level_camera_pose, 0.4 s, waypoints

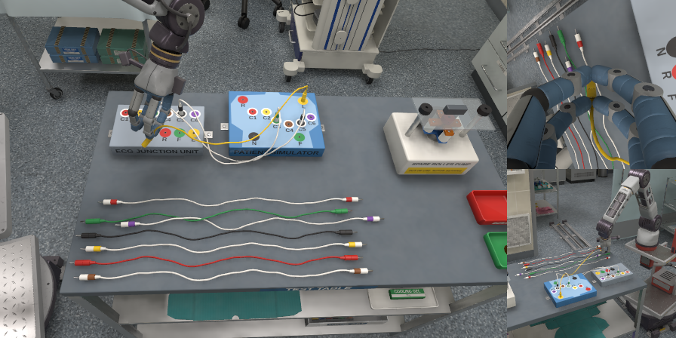R -188 611 494, -32 84 -44, 25 52 81, 0, tips 18 -5 147, 18 6 147, -18 9 147, -18 -8 147. Base. Camera 767, 6 84 55, 100 -8 0
R453653373468584456525552581000t500500500i500500500m500500500r500500500 B500500500

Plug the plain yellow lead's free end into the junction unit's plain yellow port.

R460648383499592460561532572000t500510495i500485493m500484492r500516492
